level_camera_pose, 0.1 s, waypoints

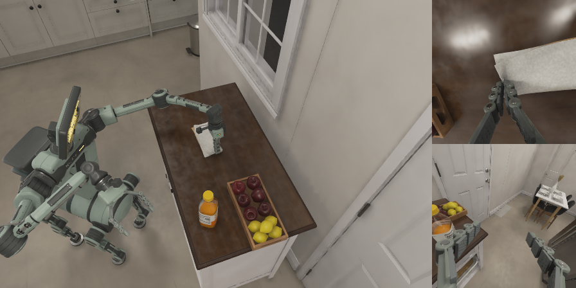R -244 1017 437, 68 47 -57, -64 0 -77, 100. L 23 1295 941, 7 99 -16, -35 17 92, 3. Camera 2226, 1 80 60, 100 -1 0
R439754359568547443436500423100 L506824485507599484465517592003

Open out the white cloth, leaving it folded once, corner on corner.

R439755359568547443435500424100 L506822484507598484465517592038
